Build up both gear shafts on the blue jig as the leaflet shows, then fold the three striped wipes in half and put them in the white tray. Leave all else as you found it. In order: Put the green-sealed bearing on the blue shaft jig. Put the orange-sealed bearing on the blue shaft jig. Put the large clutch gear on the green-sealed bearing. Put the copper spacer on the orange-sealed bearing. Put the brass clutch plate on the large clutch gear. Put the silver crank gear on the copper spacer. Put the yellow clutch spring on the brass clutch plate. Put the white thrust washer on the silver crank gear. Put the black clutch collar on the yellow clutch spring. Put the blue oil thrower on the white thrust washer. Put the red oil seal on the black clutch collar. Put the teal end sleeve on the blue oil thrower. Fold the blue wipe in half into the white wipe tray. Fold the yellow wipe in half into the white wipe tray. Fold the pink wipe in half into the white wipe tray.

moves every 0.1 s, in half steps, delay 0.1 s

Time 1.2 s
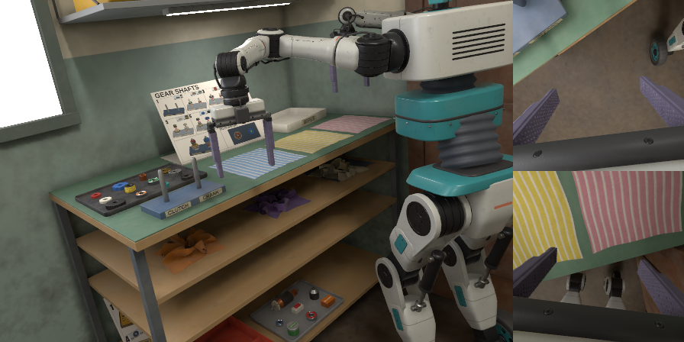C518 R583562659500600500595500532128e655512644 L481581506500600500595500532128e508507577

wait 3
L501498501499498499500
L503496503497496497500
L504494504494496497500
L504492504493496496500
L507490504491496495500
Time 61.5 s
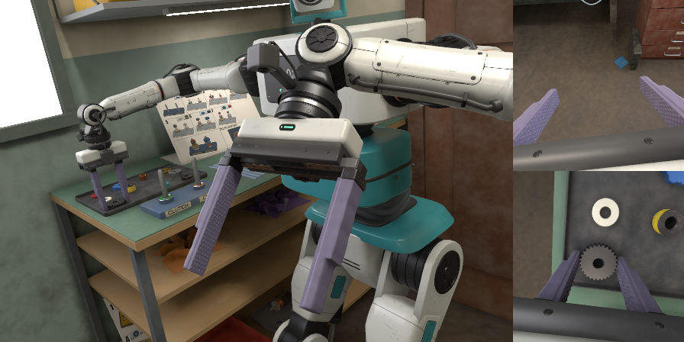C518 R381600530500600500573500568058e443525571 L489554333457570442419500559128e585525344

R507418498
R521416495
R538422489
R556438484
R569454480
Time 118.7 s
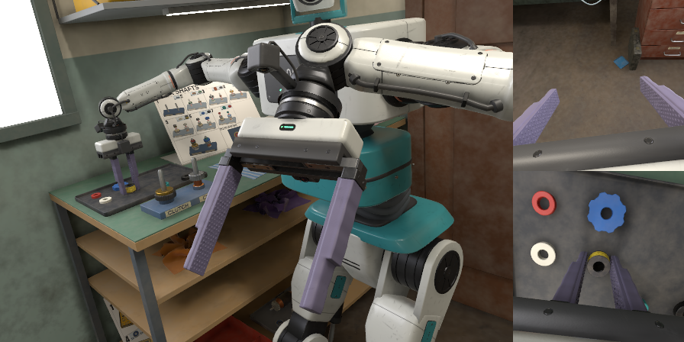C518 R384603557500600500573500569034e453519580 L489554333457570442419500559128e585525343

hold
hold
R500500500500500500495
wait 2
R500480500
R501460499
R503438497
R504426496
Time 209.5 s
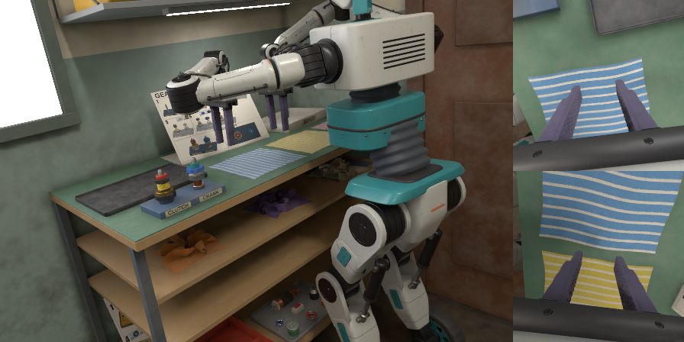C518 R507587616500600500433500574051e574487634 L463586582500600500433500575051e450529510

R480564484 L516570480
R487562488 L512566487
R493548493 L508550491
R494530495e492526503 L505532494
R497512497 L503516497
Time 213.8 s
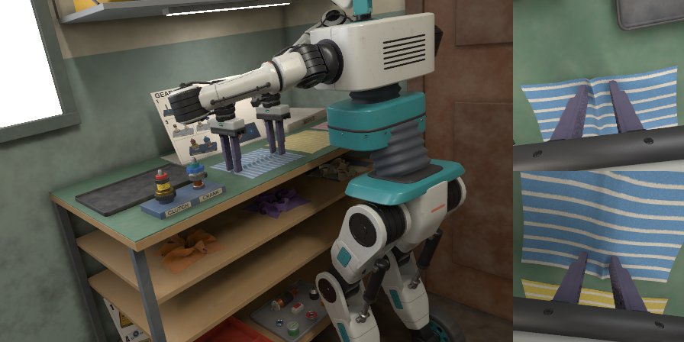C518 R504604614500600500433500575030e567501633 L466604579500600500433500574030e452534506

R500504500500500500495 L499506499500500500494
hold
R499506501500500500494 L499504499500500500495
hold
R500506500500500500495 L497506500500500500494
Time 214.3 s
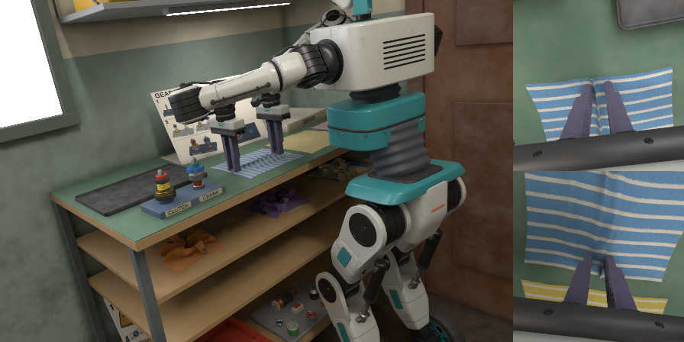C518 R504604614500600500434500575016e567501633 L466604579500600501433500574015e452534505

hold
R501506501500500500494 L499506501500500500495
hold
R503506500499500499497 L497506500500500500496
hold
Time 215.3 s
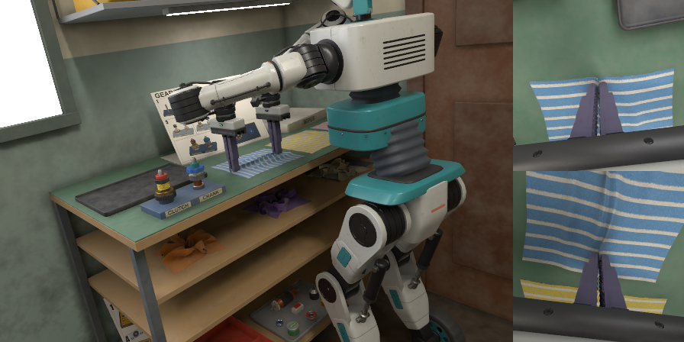C518 R504604614500600500433500575003e567501633 L466604579501600500433500574005e452534505

hold
hold
R501508499
hold
hold
R501506499
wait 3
R501508499
hold
hold
R501506499
hold
hold
R501508499
hold
hold
R501506499
hold
hold
R501508499
hold
hold
R501506499
hold
hold
R501508499
hold
hold
R501506499
hold
hold
R501508499
hold
hold
R501506499
hold
hold
R501508499
hold
hold
R501506499
hold
R501508499
hold
hold
R501506499
hold
hold
R501508499
hold
hold
R501506499
hold
hold
L496506502501500501513
hold
L496504502
hold
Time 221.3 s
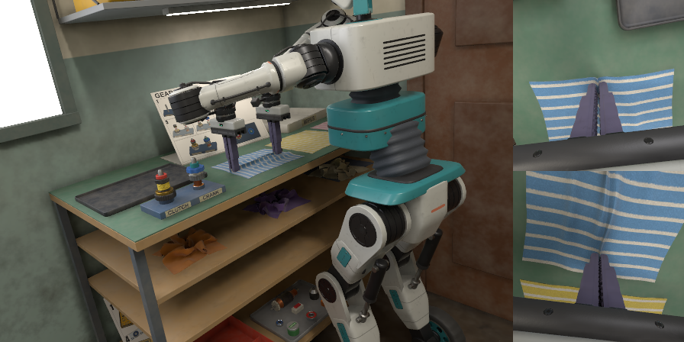C518 R504604614500600500433499575002e567501633 L466604579500600500433500574006e452534505

hold
hold
L500506500500500500514
hold
hold
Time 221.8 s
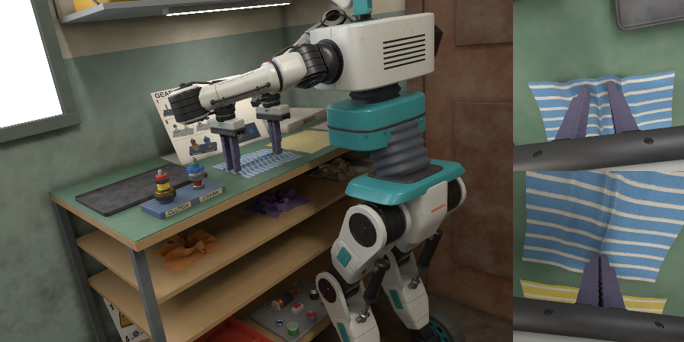C518 R504604614500600500433500575002e567501633 L465604580500600501433499574031e452534506

L501504499
L501504499500500500513
hold
L500506497
hold
hold
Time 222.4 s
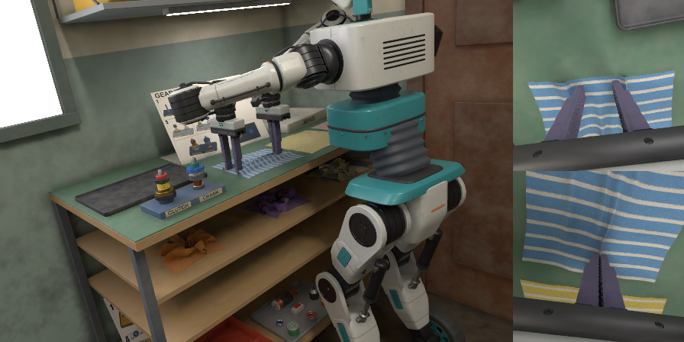C518 R504604614500600500433500575002e567501633 L466604580500600501433499574043e452534505

hold
L500500497499500499500
L499496499
L496494504499500499500
L492496509
L490500510
L493502510
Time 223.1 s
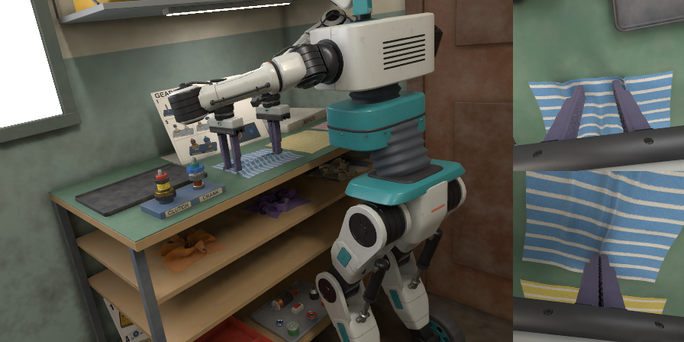C518 R504604614500600500433500575002e567501633 L464603581501600499433501574044e451534507

hold
hold
hold
L499502499
L497508500501500501500
L499510501
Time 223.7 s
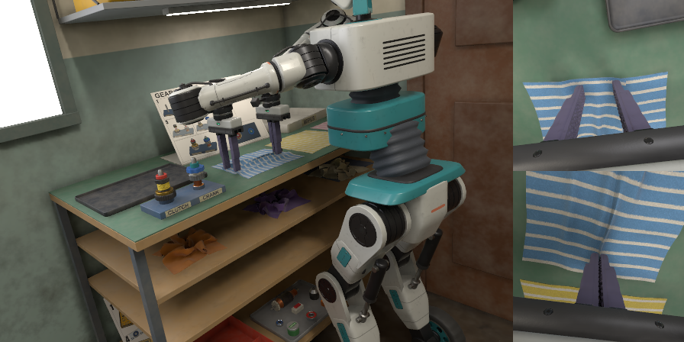C518 R504604614500600500433500575002e567501633 L464603581501600500433501574044e451534507

L500508500
hold
hold
L500508500500500500490
L500506500500500500490
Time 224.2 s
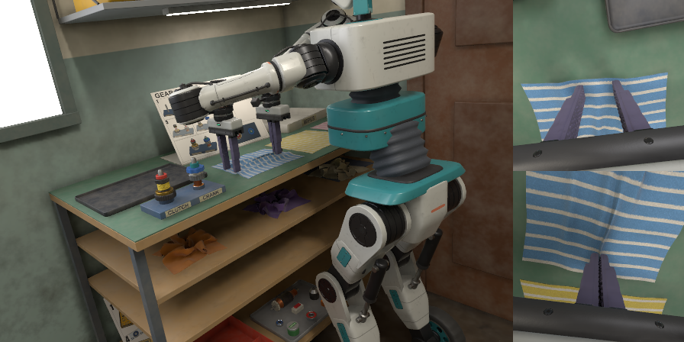C518 R504604614500600500433500575002e567501633 L464604581499600501433499574044e452534507

L500506500499498499490
hold
hold
L499506501
L499506501501500501493
hold
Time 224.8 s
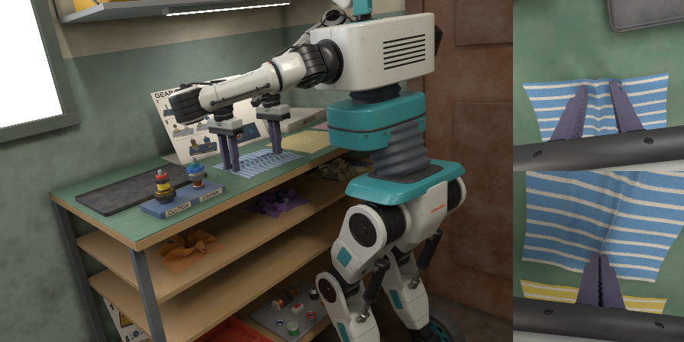C518 R504604614500600500433500575002e567501633 L464604581499600500433499574035e451534507

L499506501500500500500
hold
hold
hold
L499506501500500500490
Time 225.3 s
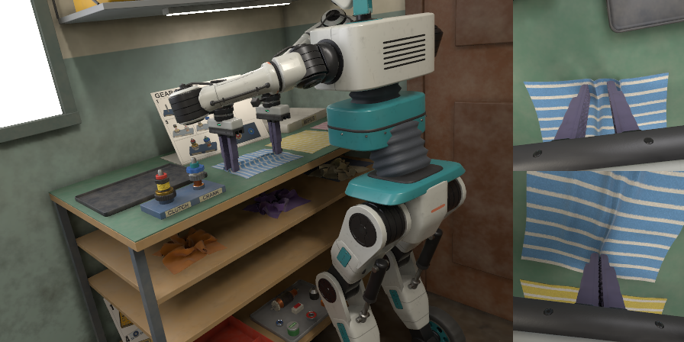C518 R504604614500600500433500575002e567501633 L464604581499600500433500574028e451534508

L499506501500500500490
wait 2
L500506500501500499492
hold
L499508501500500500500
hold
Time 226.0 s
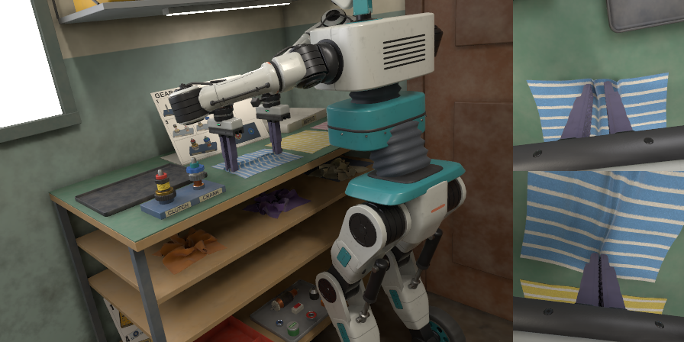C518 R504604614500600500433500575002e567501633 L464604581500600500433500574019e451534507

L499506501
hold
L500506500500500500494
L500506500500500500494
hold
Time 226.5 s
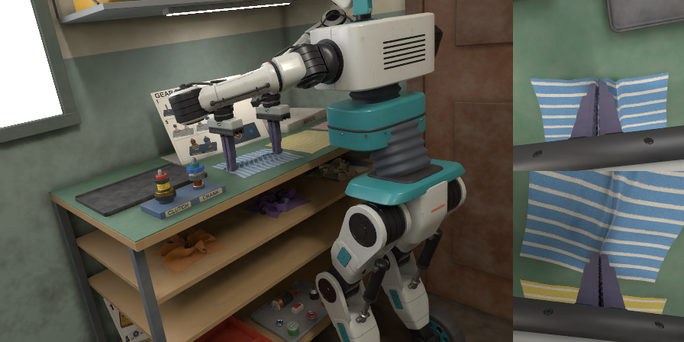C518 R504604614500600500433500575002e567501633 L464604581499600500433500574003e451535508

L499508501
hold
hold
L499506501
hold
hold
hold
L499508501
hold
hold
L499506501
hold
hold
hold
L499508501
hold
hold
L499506501
hold
hold
hold
L499508501
hold
hold
L499506501
hold
hold
hold
L499508501
hold
hold
L499506501
hold
hold
hold
L499508501
hold
hold
L499506501
hold
hold
hold
L499508501
hold
hold
L499506501
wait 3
L499508501
hold
hold
L500506500
L504506496
L508504491
L511504488
L512506487500500500511
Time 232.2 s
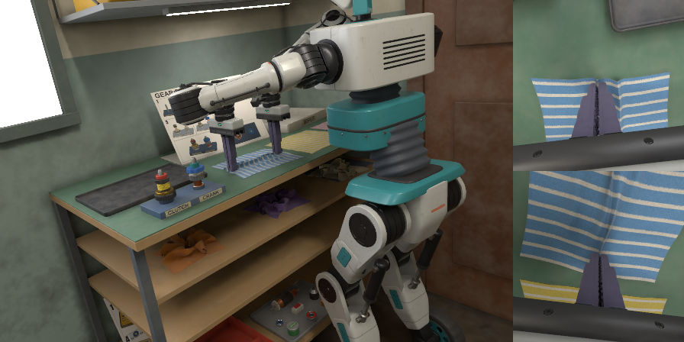C518 R504604614500600500433500575002e567501633 L465604580499600500433499574003e452534506

L512506487
L512504487500500497523
L511506486
L511506486499500499535
L512506487
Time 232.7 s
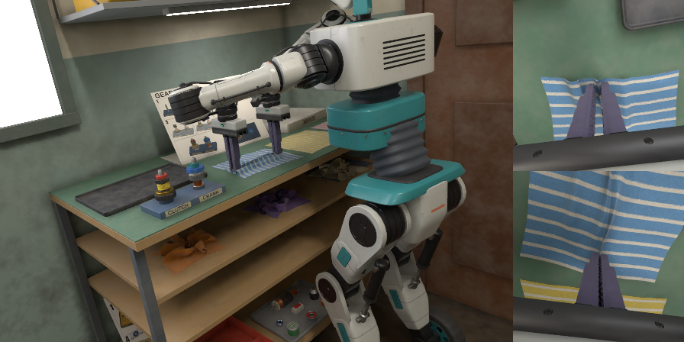C518 R504604614500600500433500575002e567501633 L467604578499600501433498574032e452533503

L511506488
hold
hold
hold
L504498496497500497500
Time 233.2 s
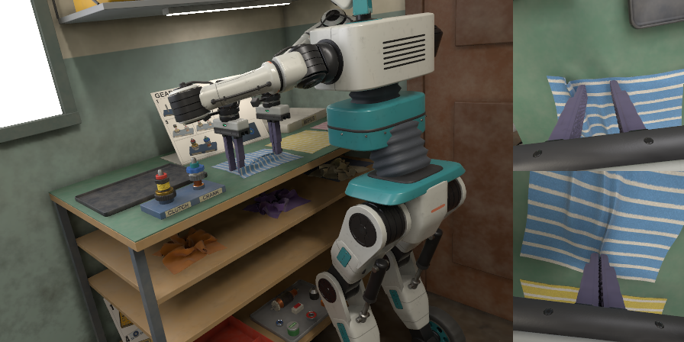C518 R504604614500600500433500575002e567501633 L468604576499600501433499574037e452533503

L504490496
L500482500499500499500
L499482501499500499496
L495490506
L489496512
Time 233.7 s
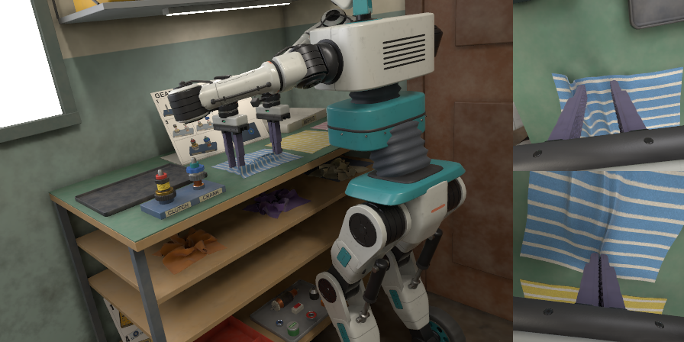C518 R504604614500600500433500575002e567501633 L468600576501600499433501574034e452533504

L485502516
L486506515
L492506509
hold
hold
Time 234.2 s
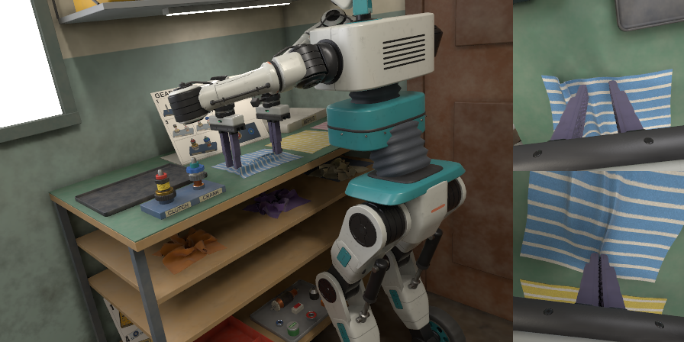C518 R504604614500600500433500575002e567501633 L466601579501600499433501574034e452534506

hold
L499504504501500501500
L497508509
L499510507501500501500
L499510501
L500508500
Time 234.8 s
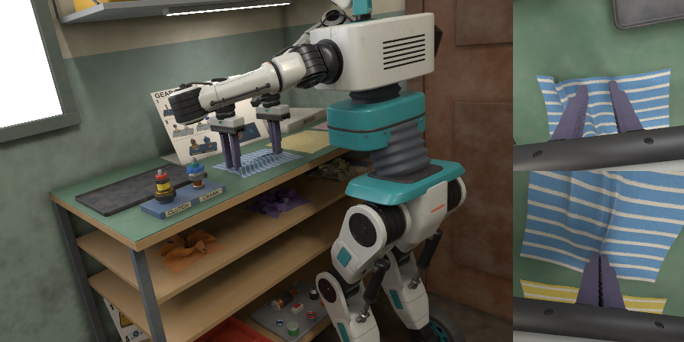C518 R504604614500600500433500575002e567501633 L465603580500600500433500574034e452534507

hold
L500502500
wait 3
L500502500
L500504500
hold
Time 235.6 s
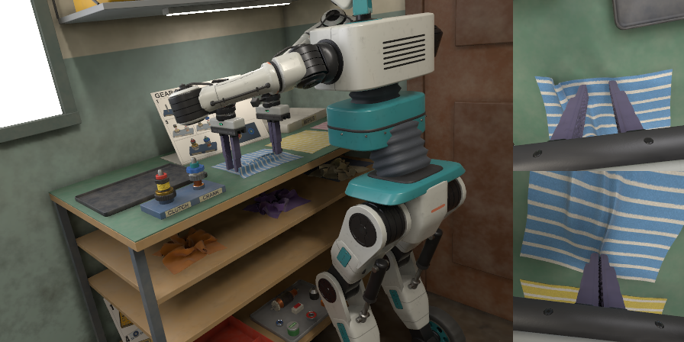C518 R504604614500600500433500575002e567501633 L466604580500600500433500574034e452535506

L500502500501500499490
L500504500501500499490
L500504500500500500490
hold
hold
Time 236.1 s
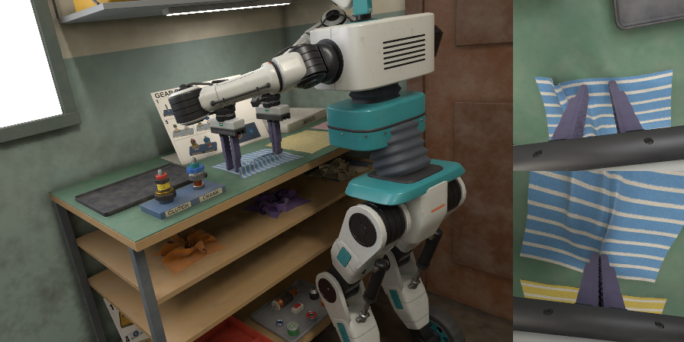C518 R504604614500600500433500575002e567501633 L466604580500600500433500574024e452534506

L499504501
L499504501500500500493
hold
hold
L499506501500500500504
hold
L500504500
L500504500500500500492
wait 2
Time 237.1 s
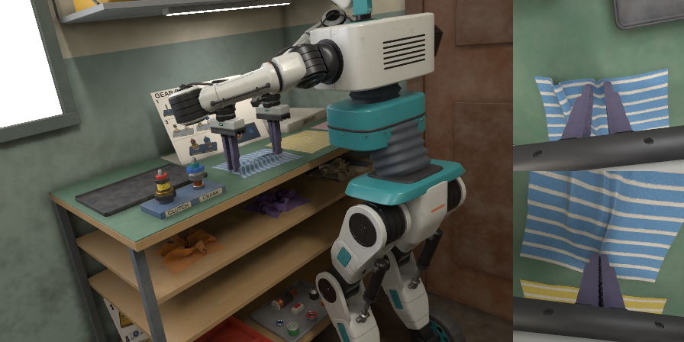C518 R504604614500600500433500575002e567501633 L465604580500600500433500574018e452535506

hold
hold
hold
L500506500500502500495
L500506500500502500495
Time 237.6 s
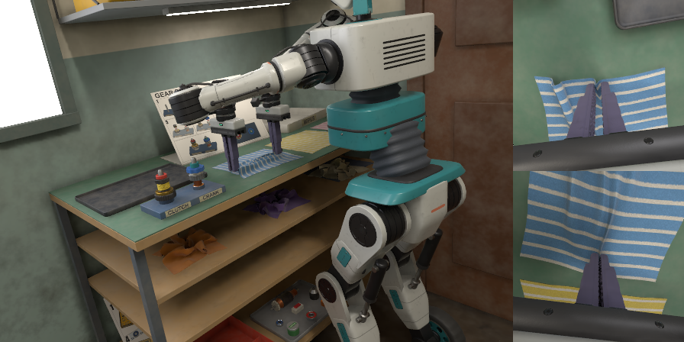C518 R504604614500600500433500575002e567501633 L466604580500600500433499574003e452535506

hold
L499504499
hold
hold
L500506500
hold
hold
L499504499
hold
hold
L500506500
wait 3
L499504499
hold
hold
L500506500
hold
hold
L499504499
hold
hold
L500506500
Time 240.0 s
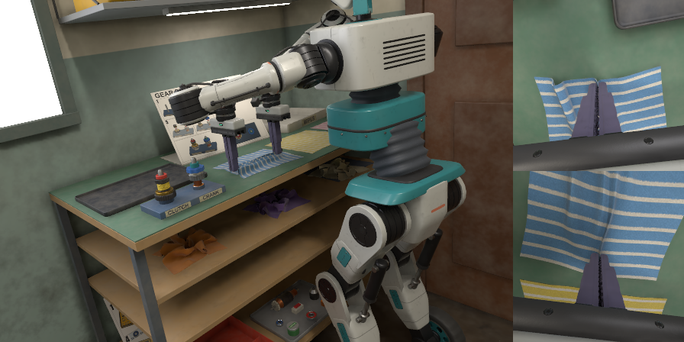C518 R504604614500600500433500575002e567501633 L466604580500600501433499575003e452535506

hold
hold
L499504499
hold
hold
L500506500
hold
hold
L499504499
hold
hold
hold
L500506500
hold
hold
hold
L499504499
hold
hold
L500506500
hold
hold
hold
L499504499
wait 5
R501500499 L500498500
R500490500 L499488501
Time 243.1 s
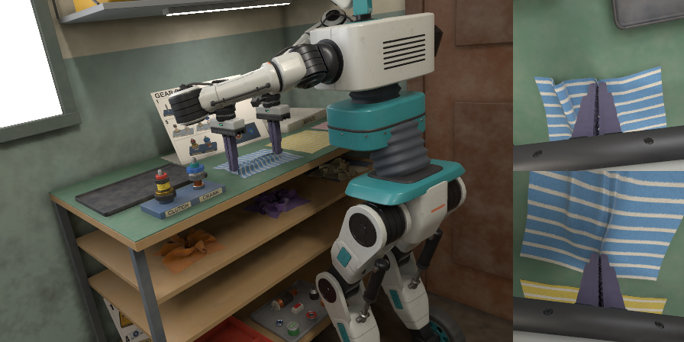C518 R504604614500600500433500575002e567500633 L466604580500600500433500575003e452535506

R497478503 L497476503500498500500
R496466504 L497466503
R495456506 L497458506
R495452509 L497452509499500499500
R496450510 L498450511
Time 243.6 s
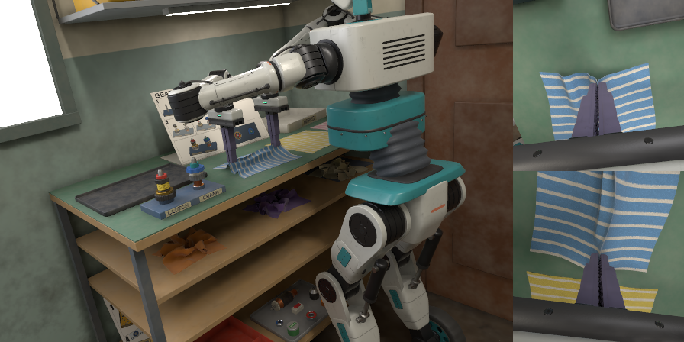C518 R503594615500600500433500575002e569496633 L465594582500600500433500574003e451533508

R496450513500498500500 L499452513
R496452516 L500452514501498501500
R498452517501498501500 L499452516
R498452520 L499452518500498503500
R499454521 L499454521
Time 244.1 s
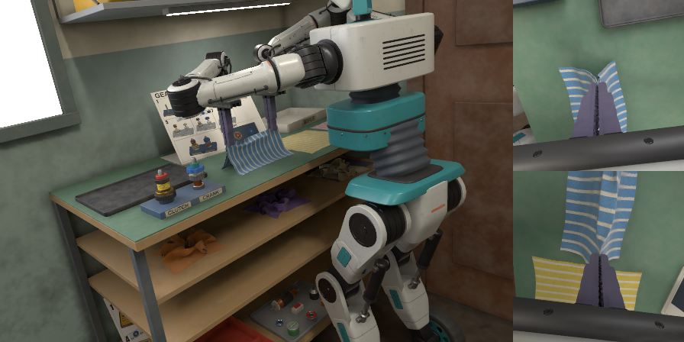C518 R502579620499600501432499574002e573490634 L465579587499600501432499573003e450530514

R502456527501500501500 L502456524501500501500
R505458530503498503500 L505458527503498503500
R508464532 L510464534e497480538
R511470538503500500500 L513470539501500501500e497472535
R514478543503500503500 L513478542503500503500e500472538
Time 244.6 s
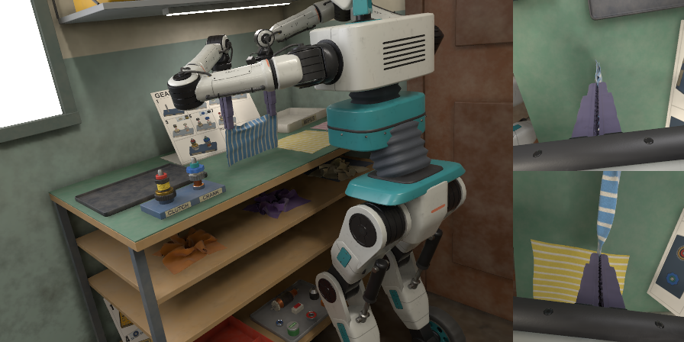C518 R503569628498600502432497573002e578486636 L466569594497600502431497573003e449525524

R516484545503500503500e515492514 L515484542503500503500e501474537
R515490539503500503500e520494516 L515490539503500503500e502474532
R512494531e519496515 L514494532e504476525
R509496522 L509496522503500500500
R506498514 L505498513
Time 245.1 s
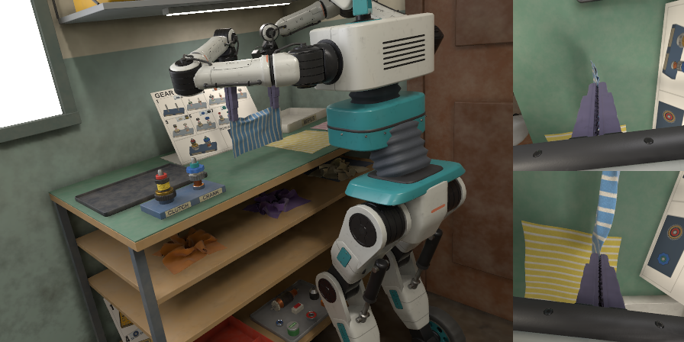C518 R507567638496600504432494573002e583484641 L470566604496600504431494572003e450519532

L502500507
hold
hold
R500500500
hold
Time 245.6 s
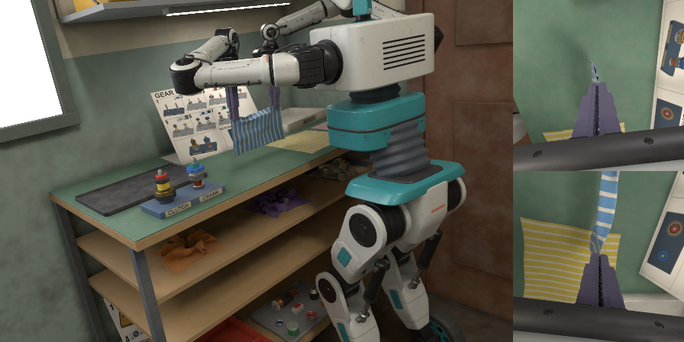C518 R507566639496600504432494573002e584484641 L470566605496600505431494572003e450519533

hold
hold
hold
hold
hold
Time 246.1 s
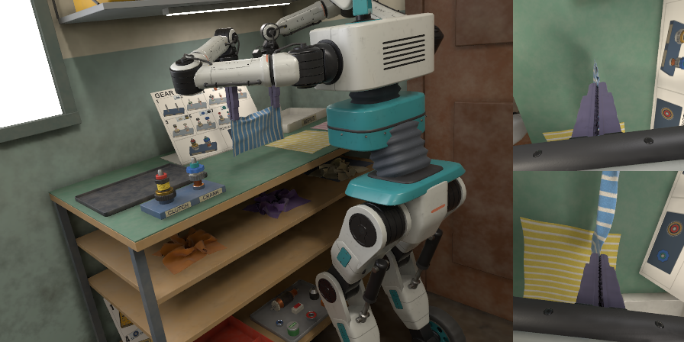C518 R507566639496600504432494573002e584484641 L470566605496600505431494572003e450519533

hold
hold
hold
hold
hold
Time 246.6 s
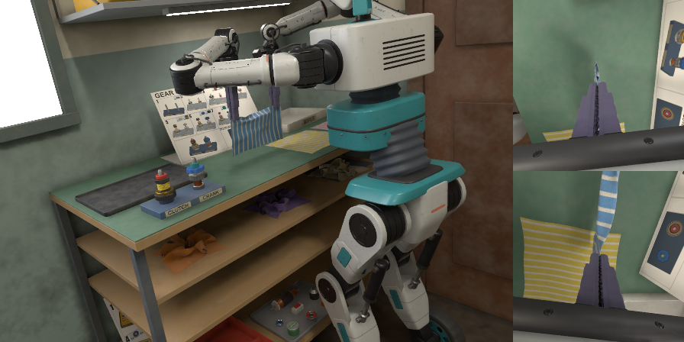C518 R507566639496600504432494573002e584484641 L470566605496600505431494572003e450519533

hold
hold
hold
hold
hold
R505500510501500501500 L506498508501500501500
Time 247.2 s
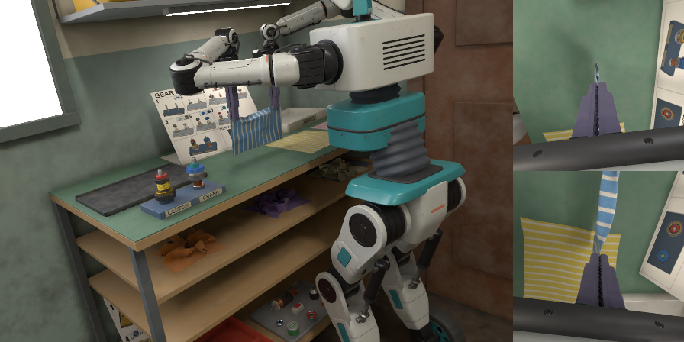C518 R507566639496600504432494573002e584484641 L470566605496600505431494572003e450519533

R509498520504500501500 L510498518504500501500
R517498532506500503500 L517498532506500503500
R523496543507498504500 L524496542507500501500
R529496554507498504500 L531496551509500503500
R532494560507500504500 L533496558510500504500
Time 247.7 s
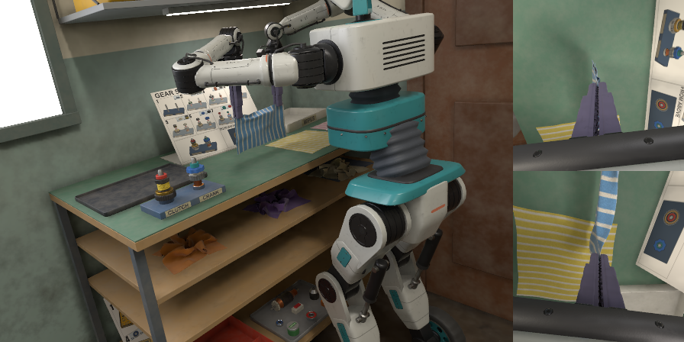C518 R512566649493599510431488572002e591482645 L476565614494599510431488572003e451519541

R532494566509500505500 L534496563511500502500
R532494566510498507500 L534494563513500504500
R533494564510498507500 L536494561513500504500
R533494564510500504500 L536494561511500502500
R532496563510500504500 L533496561511500502500
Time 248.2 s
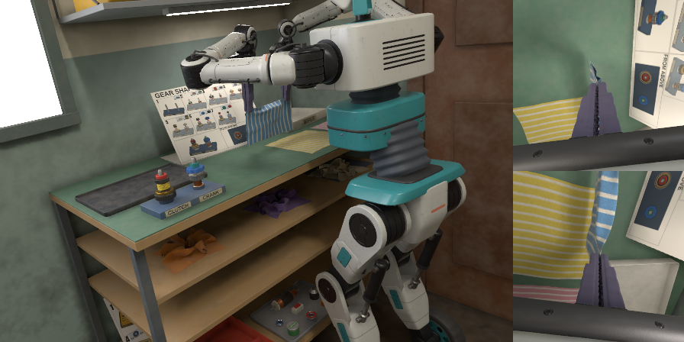C518 R521564665487598517432479570002e603481650 L485564630491598520432479570003e456518555

R532496563509500505500 L533496561513500504500
R533494564509500505500 L536494561513500504500
R533492564509498505500 L536494561513500504500
R532494563510498504500 L533494561511500502500
R530496564511500505500 L534494563513502501500
